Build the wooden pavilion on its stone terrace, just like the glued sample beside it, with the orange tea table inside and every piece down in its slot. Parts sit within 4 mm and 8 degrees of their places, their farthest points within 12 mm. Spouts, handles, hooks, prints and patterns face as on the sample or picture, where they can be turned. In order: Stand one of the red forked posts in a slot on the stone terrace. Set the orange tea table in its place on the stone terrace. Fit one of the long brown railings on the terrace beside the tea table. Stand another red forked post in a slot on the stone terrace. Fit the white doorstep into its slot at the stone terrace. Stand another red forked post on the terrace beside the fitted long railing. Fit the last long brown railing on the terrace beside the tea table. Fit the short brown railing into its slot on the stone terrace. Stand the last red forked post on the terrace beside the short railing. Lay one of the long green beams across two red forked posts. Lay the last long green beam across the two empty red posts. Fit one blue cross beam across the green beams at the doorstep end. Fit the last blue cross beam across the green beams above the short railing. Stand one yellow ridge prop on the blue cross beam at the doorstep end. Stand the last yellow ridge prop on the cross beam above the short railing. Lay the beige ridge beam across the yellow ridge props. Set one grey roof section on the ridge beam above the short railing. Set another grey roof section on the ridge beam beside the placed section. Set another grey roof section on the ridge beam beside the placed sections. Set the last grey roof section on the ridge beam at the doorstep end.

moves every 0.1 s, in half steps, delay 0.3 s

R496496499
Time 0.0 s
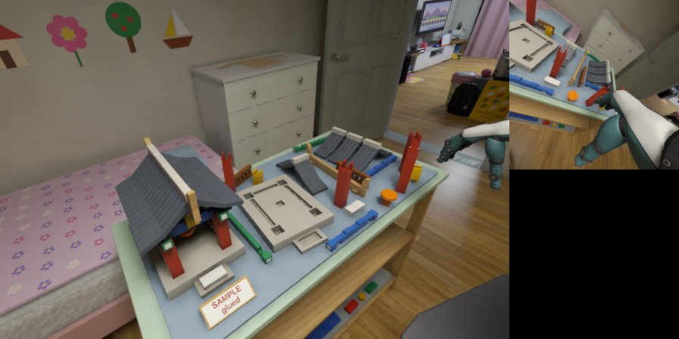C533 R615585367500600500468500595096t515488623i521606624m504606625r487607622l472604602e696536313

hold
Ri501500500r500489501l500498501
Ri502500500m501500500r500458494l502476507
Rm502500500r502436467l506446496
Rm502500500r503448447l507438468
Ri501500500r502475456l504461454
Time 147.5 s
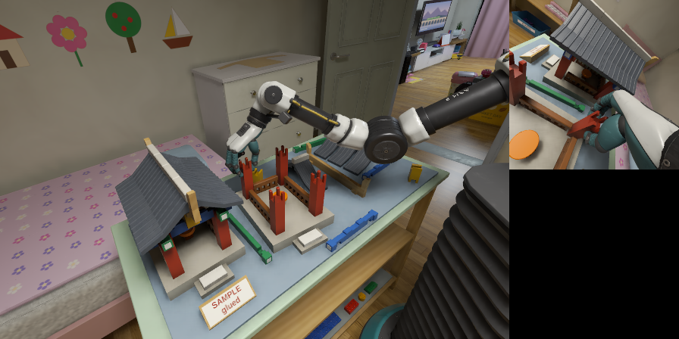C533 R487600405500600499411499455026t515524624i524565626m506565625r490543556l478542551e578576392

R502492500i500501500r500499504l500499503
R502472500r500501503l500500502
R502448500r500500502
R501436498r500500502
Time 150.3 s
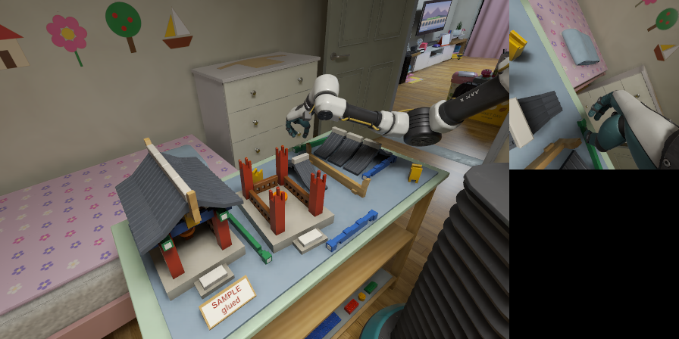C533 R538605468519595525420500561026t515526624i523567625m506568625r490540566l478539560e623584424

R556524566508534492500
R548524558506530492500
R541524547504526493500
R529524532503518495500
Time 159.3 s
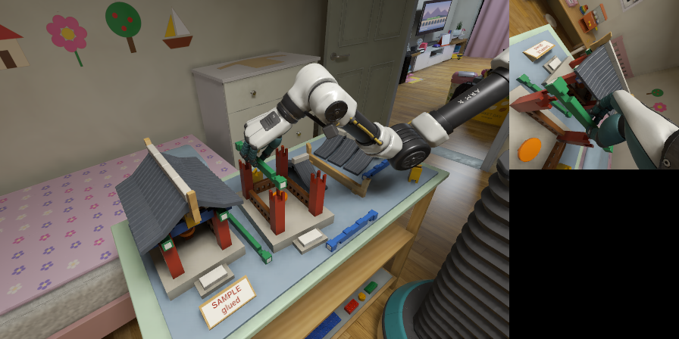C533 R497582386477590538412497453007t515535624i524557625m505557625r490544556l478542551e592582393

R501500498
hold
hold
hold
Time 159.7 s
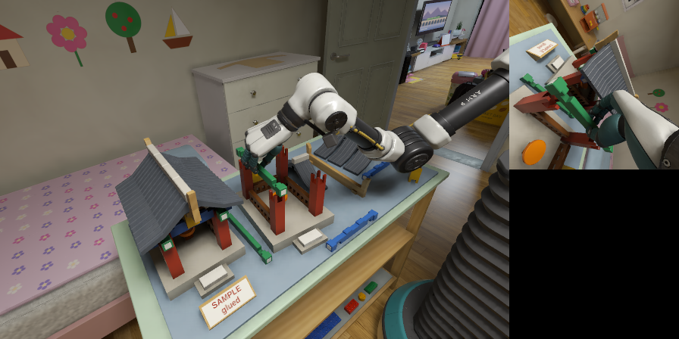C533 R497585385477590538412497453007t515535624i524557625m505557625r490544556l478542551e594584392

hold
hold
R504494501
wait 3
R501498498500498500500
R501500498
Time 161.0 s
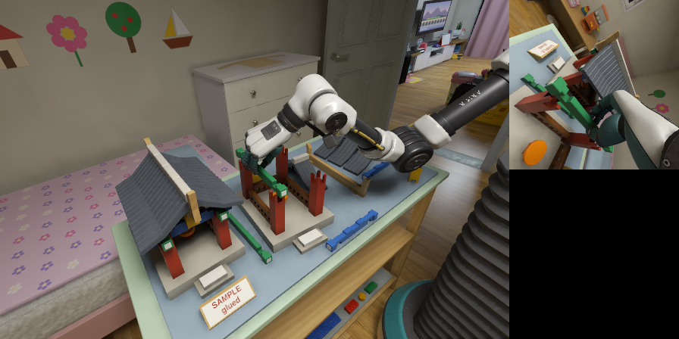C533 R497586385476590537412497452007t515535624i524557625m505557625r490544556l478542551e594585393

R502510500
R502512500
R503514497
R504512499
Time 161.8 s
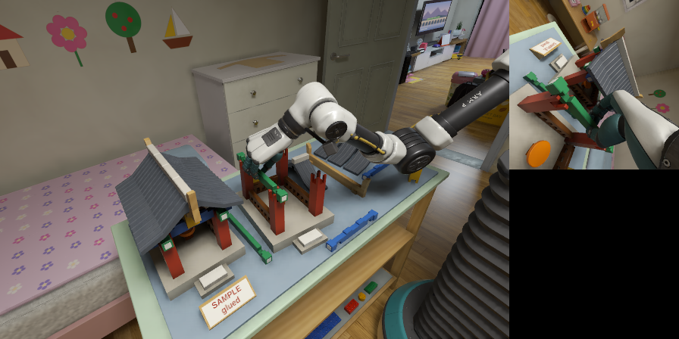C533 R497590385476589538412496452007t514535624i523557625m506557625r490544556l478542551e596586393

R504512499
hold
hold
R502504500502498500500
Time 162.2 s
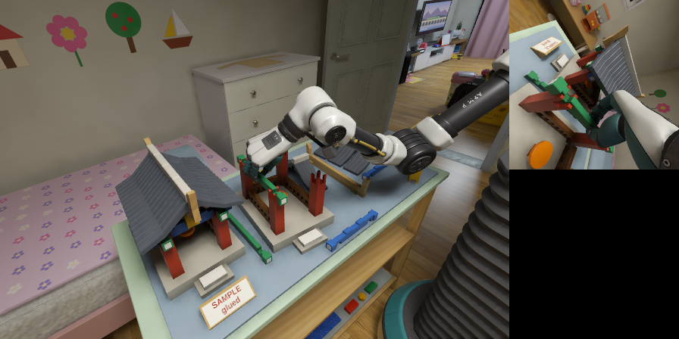C533 R497592386476589538412496453007t514534624i523556625m506557625r490544556l478542551e597587393

hold
hold
R504500499
R504496499t503517494i499491497m500493497
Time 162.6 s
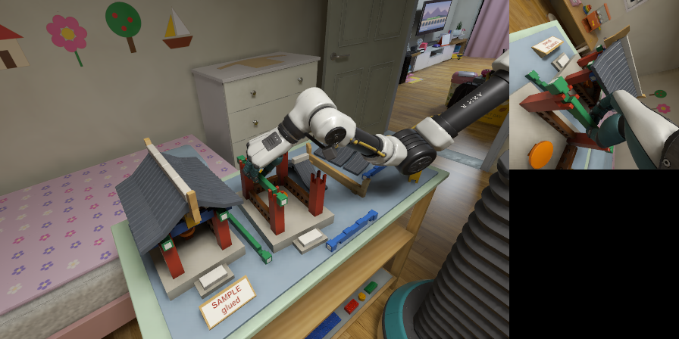C533 R497593386476589538412497452007t515534624i523556625m506557625r490544556l478542551e597587393

Rt501506498i500497499m500497499
Rt500499500i500501500m500501500
Rt500497500i499503500m500503500
Rt500495500i500505500m500505500
Rt500493500i500508500m500509500r500498504l500499504
Rt500496500m500507500r500499503l500499503
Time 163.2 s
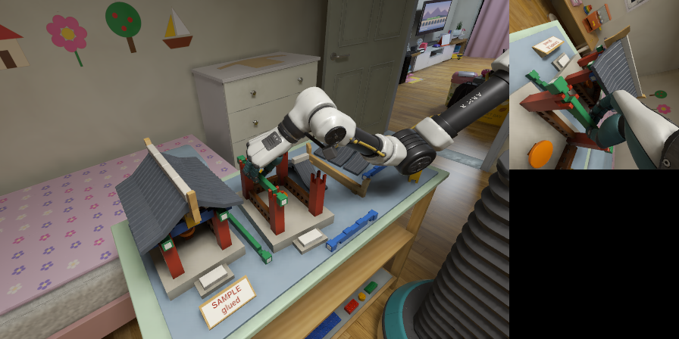C533 R497593386476589538412497452009t515533624i523558625m507558625r490544556l478542551e597587393

Rm500504500r500498506l501498506
R502492500r500499503l501499503
R502476500i501500500r500497504l500500502
R501458496r500498503l500500502
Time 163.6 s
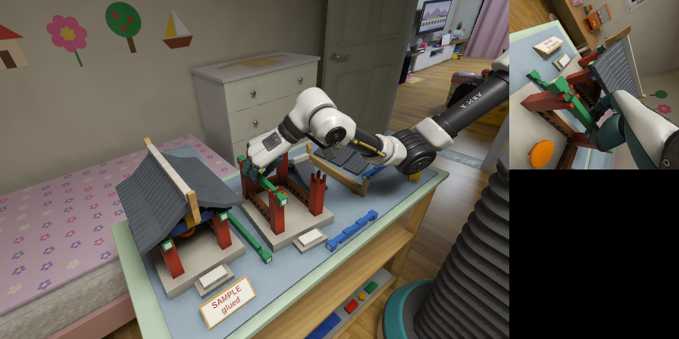C533 R497593386476589538412497452023t515527624i523565625m507566625r490542558l478541553e597587393

R504456483r500499503
R507468463t500498501i500502500m500502500
R511476437500498500500r500501502l500500502
R513480414501496498500
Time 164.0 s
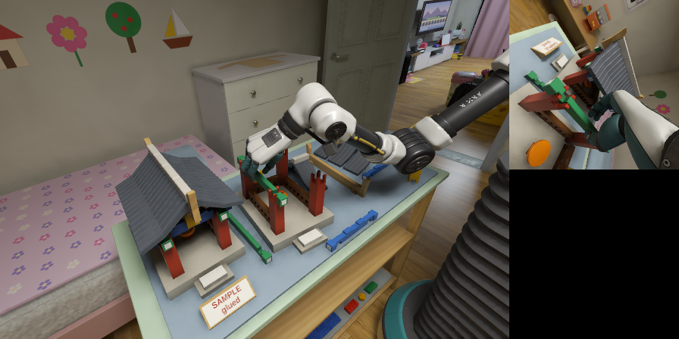C533 R497589385476589538412497452024t515527624i524566625m507567625r490539563l478540556e595586393

R514488400501494498500l501500501
R513496396502494500500
R508512409502496500500
R504526425502496500500
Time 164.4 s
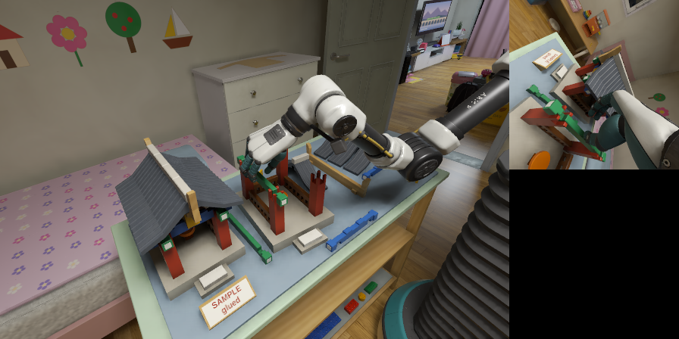C533 R498584374476589538413497451028t515525625i524568625m507568625r490540566l478540559e594585381

R498550445500496498500
R496570458500496498500
R496590474500496500500
R498600484500496500500
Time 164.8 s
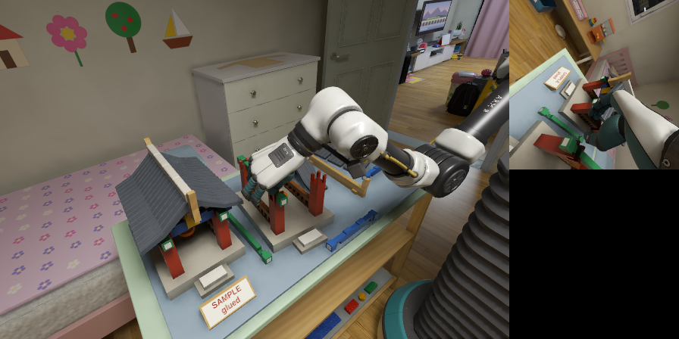C533 R500587356476589538415499448028t515525625i524568625m507569625r490540566l479540559e596583365

R502592491500496500500
R503578495
R501558498
R501540498500498500500
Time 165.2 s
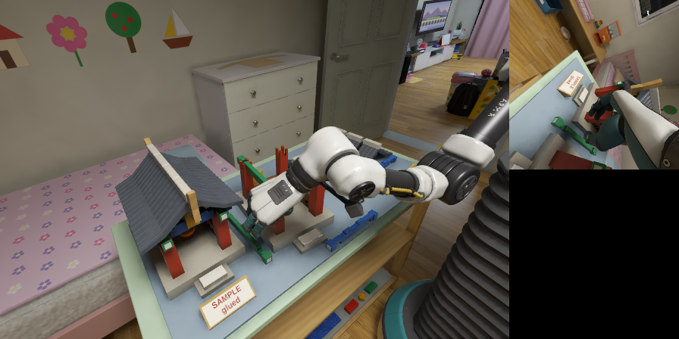C533 R498604349476589538416500445028t515525625i524568625m507569625r490540566l479540559e601587363

R502518500
R502504500
hold
hold
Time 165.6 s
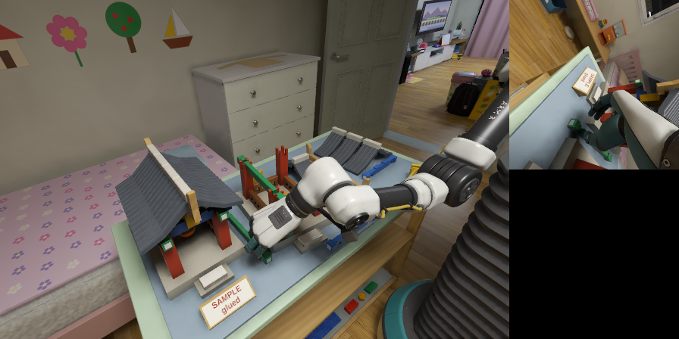C533 R498618349475589537417500444028t515525625i524568625m507569625r490540566l479540559e604589364

hold
R502508500500500502500
R502522500
R504534499
R504530499
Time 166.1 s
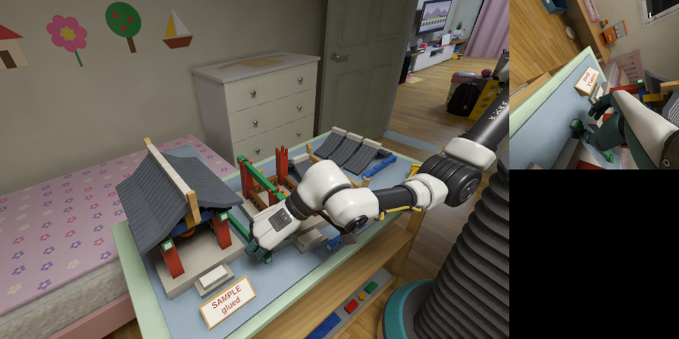C533 R498619349475589537417500444028t515525625i524568625m507569625r490540566l479540559e604589365

R504526499
R502516500
R502508500
hold
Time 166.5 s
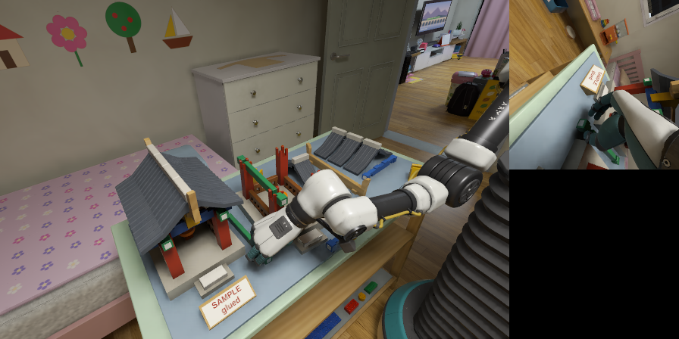C533 R498625349475589537417500444028t515525625i524568625m507569625r490540566l479540559e605591365

hold
Rt500507500i500495500m500495500
hold
Rt500507500i500495500m500495500
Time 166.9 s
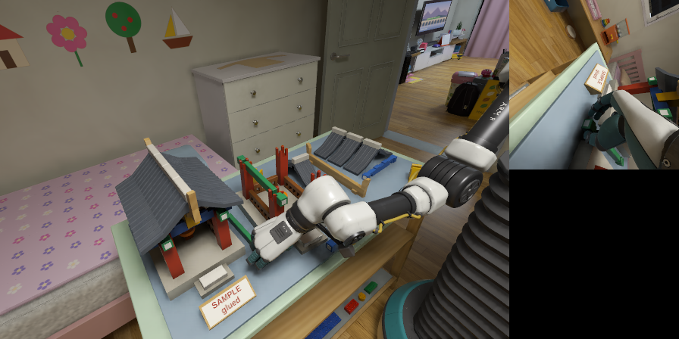C533 R498628349474589537417500444028t515525625i524568625m507569625r490540566l479540559e605591365

Rt500506500i500495500m500495500
Rt500501499i500499500m500495500
Rt501510497i499496499m499496499r500500499
Rt502520493i498492497m499493496r500500497l500500498
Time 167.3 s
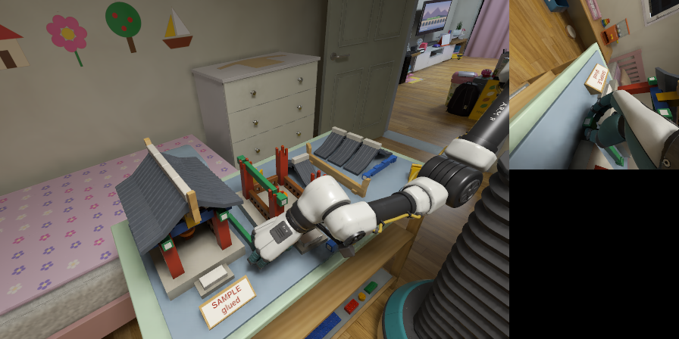C533 R498628349474589537417500444018t515531625i524564626m507564625r490540566l479540559e605591365

Rt503527490i498489496m499490495
Rr500500497l501500497
R502490500i499488496m499489495r500500497
R502484500l501500498
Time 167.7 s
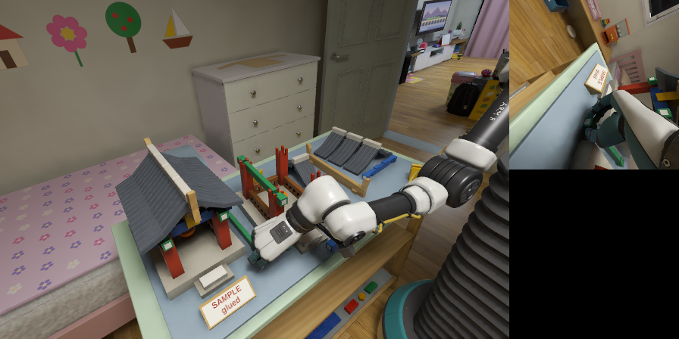C533 R498628349475589537417500444015t515532624i523563625m506563625r490540564l479540558e605591365

R501476498r500500497l500500498
R501472498
R502468500r500500497l500500498
R504468499
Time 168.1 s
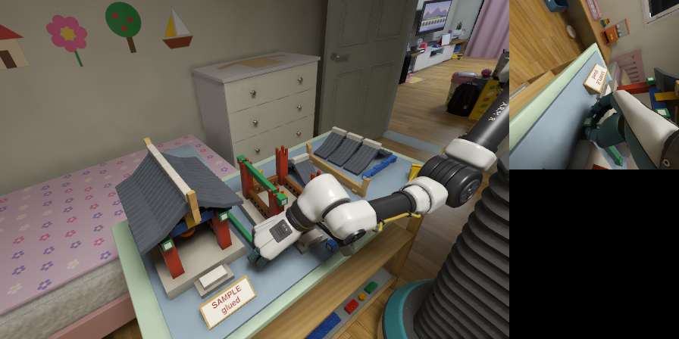C533 R498626349475589537417500444015t515533624i524562625m506563625r490540561l479540555e605591365

R502478500r500501498l500501498
hold
R502496500
Rr499501499l500501499
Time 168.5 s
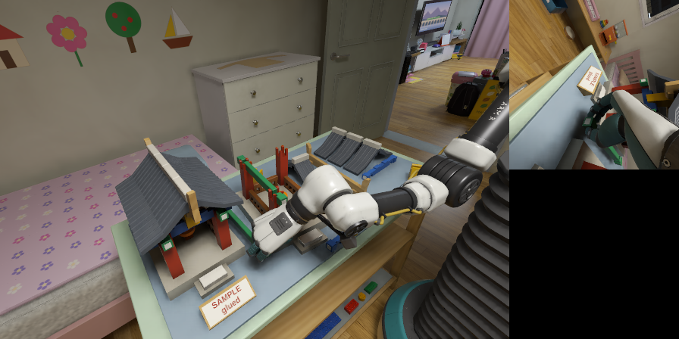C533 R498621349475589537417500444015t514533624i524562625m506563625r490540558l479540553e605590365

hold
R502482500502502501500
R502458501503504503500r500501499
R503428505505508505500
R506406509507510504500
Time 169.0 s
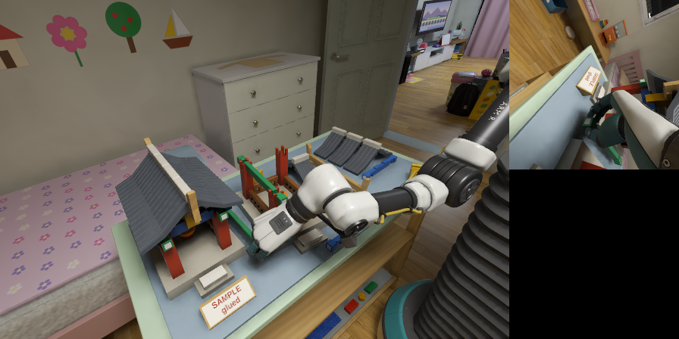C533 R498621349475589537417500444015t514533624i524562625m506563625r490541557l478541552e605590365

R505390513509514504500
R507384519509516504500
R509394529507518504500
R510412541505518503500
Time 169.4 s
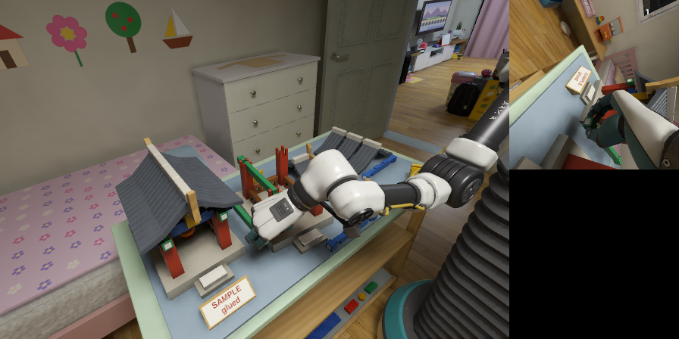C533 R498609350474587541415499448015t514533624i524562625m506563625r490542556l478542551e603588363

R515434558504520501500
R517452576504524499500
R521470592502530500500
R524484603500532500500
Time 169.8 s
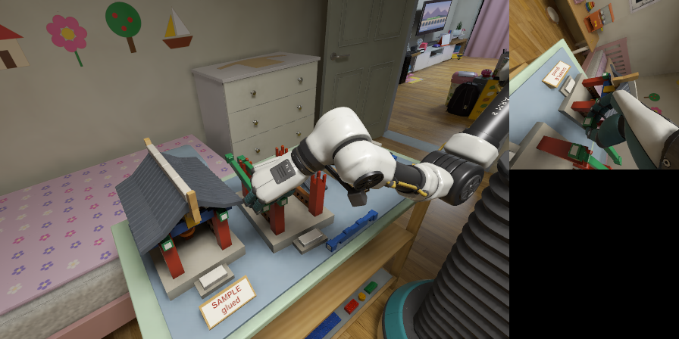C533 R500588356477585548409499458015t514533624i524562625m506563625r490542556l478542551e599584360

R526492611498532499500
R527494617498532499500
R527492615498532499500
R529490614498534499500
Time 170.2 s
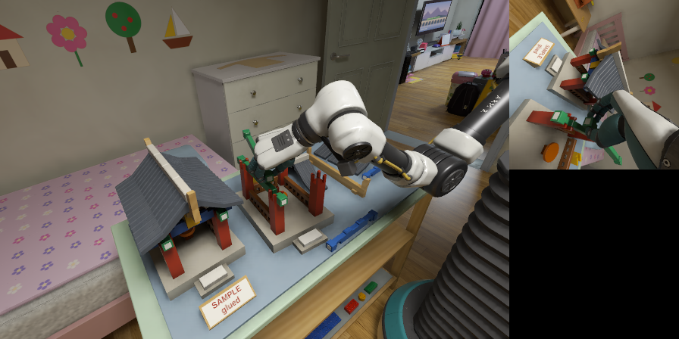C533 R504582374487584552403500476015t514533624i524562625m506563625r490542556l478542551e596584369

R528490612498534500500t502524491i497487495m500488494r500501499
R529496614500534500500
R527504615500534500500
R525512615498534500500
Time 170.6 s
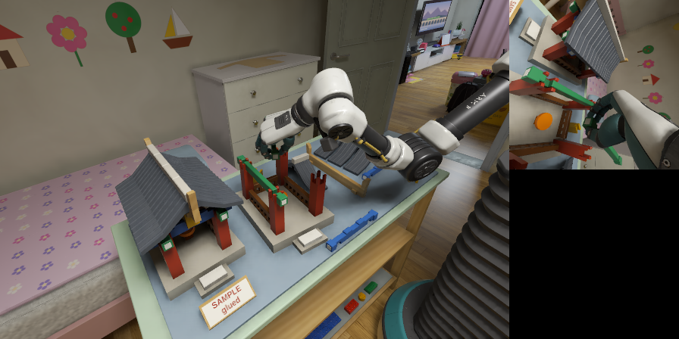C533 R509581398500586552400500499015t514533624i524562625m506563625r490542556l478542551e595586388

R524522612498534500500
R524530612498534500500
R521538608498534500500
R517542607498534500500
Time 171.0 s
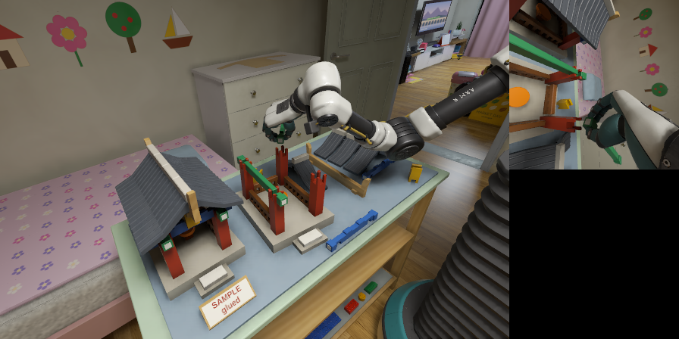C533 R515583421512586549403500523015t514533624i523562625m506562625r490543556l478542551e597583409

R516550605496534501500
R515556601498534500500t503524491i499488496m500489495
R517560599499534502500
R518566595500534502500
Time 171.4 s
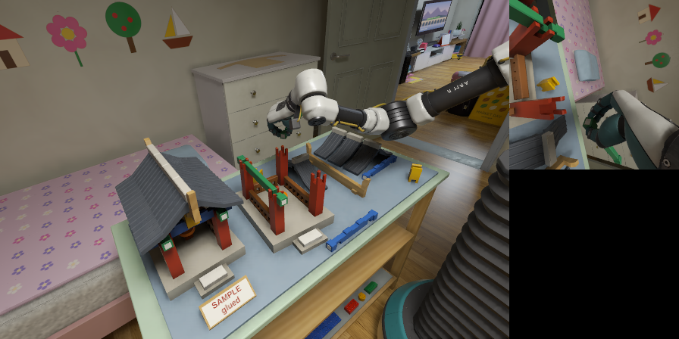C533 R519591444523587543411501546015t514533624i523562625m506562625r490543556l478542551e602578427

R522570589502532501500
R525574582505530503500
R526572570505526503500
R523568552504520501500
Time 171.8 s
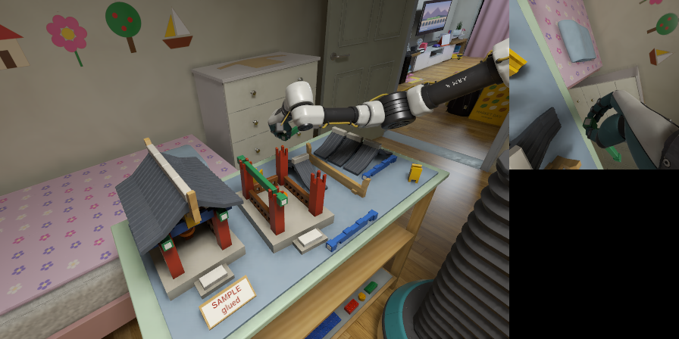C533 R522604464532588535425501566015t514533624i524562625m507562625r490543556l478542551e605574435

R519556534504514501500
R514544521504508501500
R509526512504506501500
hold
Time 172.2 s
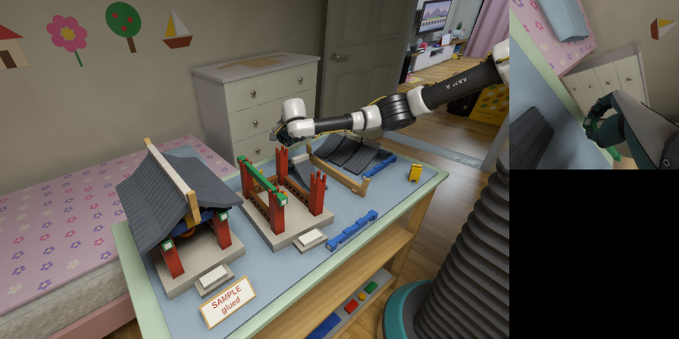C533 R527619479537588530439499579015t514533624i524562625m507562625r490543556l478542551e605576433

hold
hold
hold
hold
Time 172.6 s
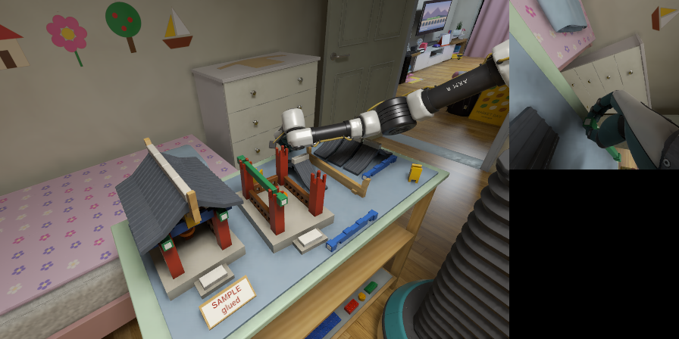C533 R529626482539587530443497582015t514533624i524562625m507562625r490543556l478542551e604577430

R502496500500502500500t504524491m499488495
R502498501500506500500
R502502501500506500500
R504504499
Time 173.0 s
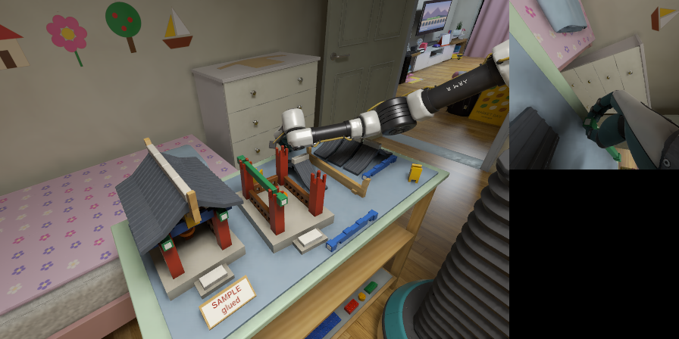C533 R529626482538587530443497582015t514533624i524562625m507562625r490543556l478542551e604577430

R503504497
R504502499
R504500499
hold
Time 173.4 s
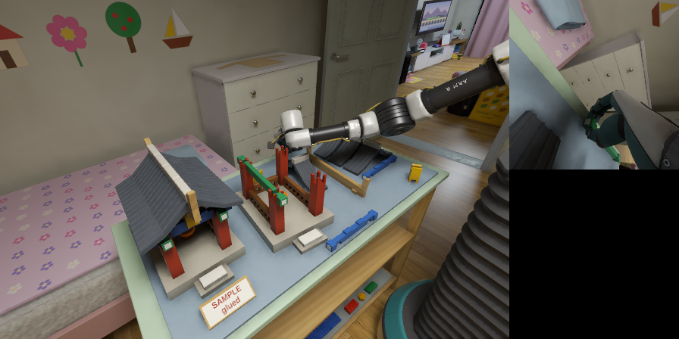C533 R529627482539587529445497584015t514533624i524562625m507562625r490543556l478542551e602577428

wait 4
R505496497
hold
hold
hold
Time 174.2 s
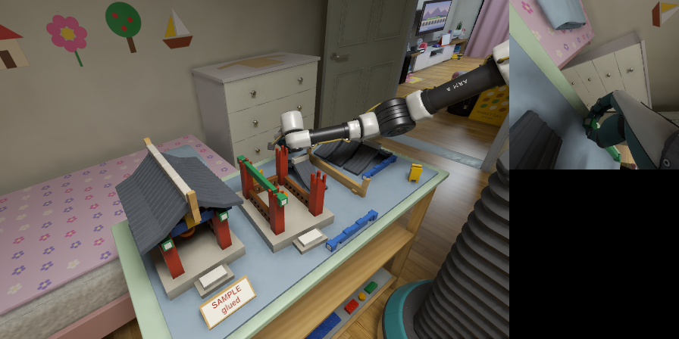C533 R529628482539587529445497583015t514533624i524562625m507562625r490543556l478542551e602577428

Rt503515496i499493498m499492497
Rt500503500i500499500m500499500
Rt500498500i500502500m500502500
R504498499t500497500i500504500m500504500
Rt500492500i500508500m500507500r500499501l500499501
Rt501492499i500508500m500507500r500499502l500499504
Rt501495500i500503500m500503500r500498506l500499503
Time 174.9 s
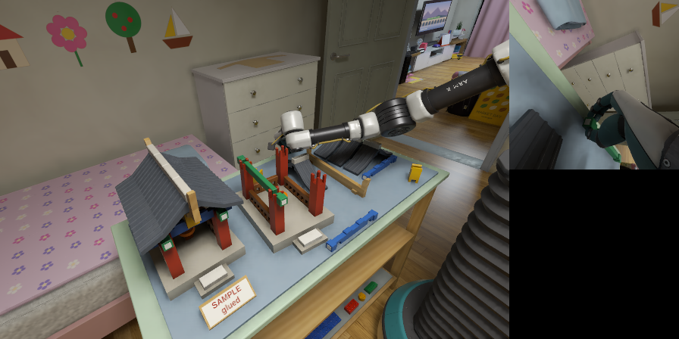C533 R529628482539587529445497583018t514531625i524564625m507564625r490543556l478542551e602577428

Rr500499504l501499505
R502486500i500499500m499499500l501499504
R502468500r500498503l501499504
R504454499499500502500r500498503
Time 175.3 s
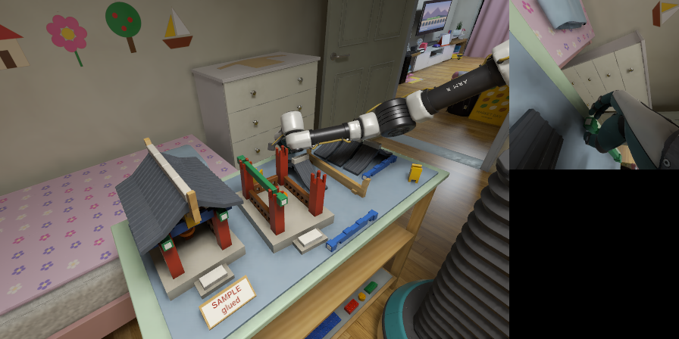C533 R529628482539587529445497583032t515523624i524571625m507570625r490541560l478540554e603577428

R507452494494500508500r500499503
R510456489491500513500t500503499m500499500r500501503l500500501
R512458483487498516500t501509498i500497499m500497499r500501501l500500499
R514462480485498516500t500503500i500499500m500499500r500501502l500500501
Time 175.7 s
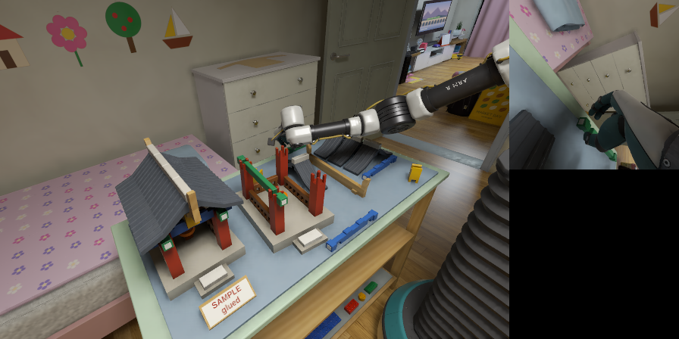C533 R529623482538588528445497583031t515523625i524570625m506570625r490539563l479539559e604576431

R511470485487500514500t501507499i499497500m500497499r500501499l500500499
R507480488490500509500t501511497i499494499m500494498r500500497l501500497
R504488493t500497500i500499500m500500501r500500501l500500501
Rm500502501
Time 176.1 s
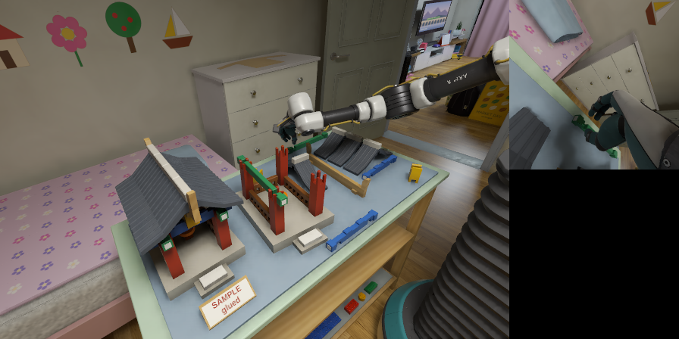C533 R531616479529593521444498583024t515529624i524568625m506568625r490540565l479539559e612571443

Ri501503501r500500502l500500502
Rr500500501
hold
hold
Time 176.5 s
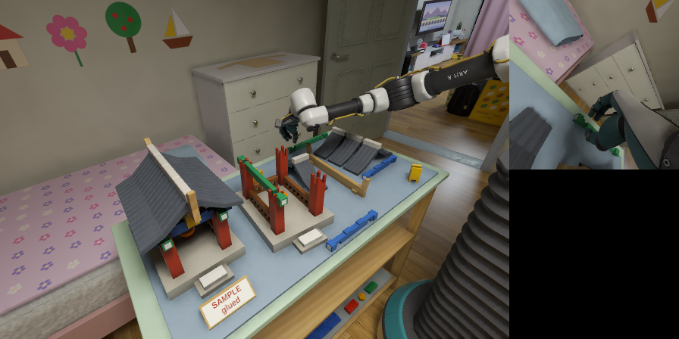C533 R531614477526595518444500583024t515528624i524566625m506567625r490540566l478539560e615566448

hold
R502498500
Re497504488
Re498502482
R503496497e499500478
Re498500476
Re497496472
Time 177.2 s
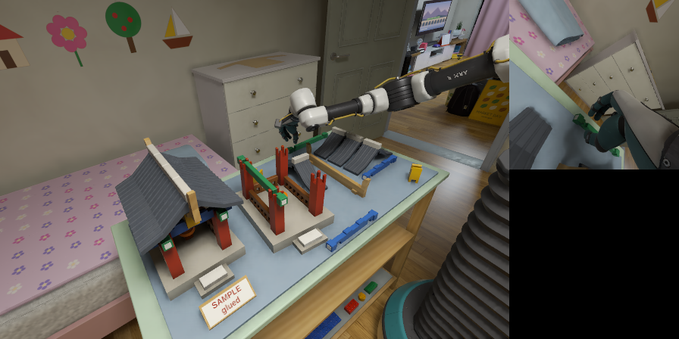C533 R531615478526595518444500583026t515526624i524567625m506568625r490540566l479539559e614566448

Re495490470
Re494486467
R504500499e494482467
Re491478465
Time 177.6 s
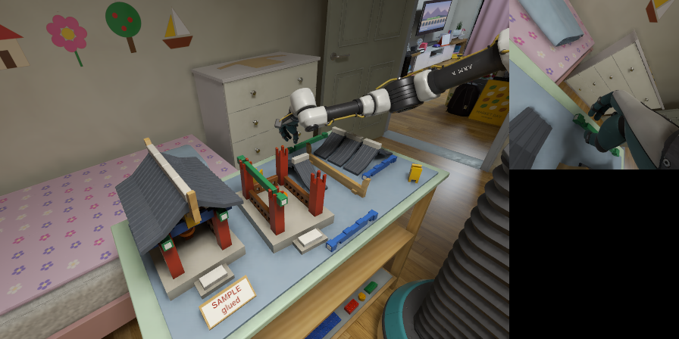C533 R531615477526595518444500583026t515526624i524567625m506568625r490540566l479539559e614566444

Re489474466
Re489472466
Re487470466
Re485468467
